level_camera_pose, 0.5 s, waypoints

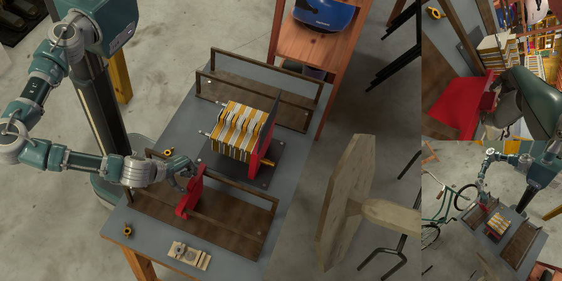R -61 1079 595, 53 82 -20, 40 -3 92, 34, tips 15 13 124, 15 81 125, 6 43 74, -10 40 66, -21 39 59. Base. Camera 2048, 0 82 57, 100 0 0
R485770399553582480540497592034t500500500i500500500m500500500r500500500l500500500 B500500500

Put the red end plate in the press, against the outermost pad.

R485770398553582479540497592028t500506500i500494500m500500499
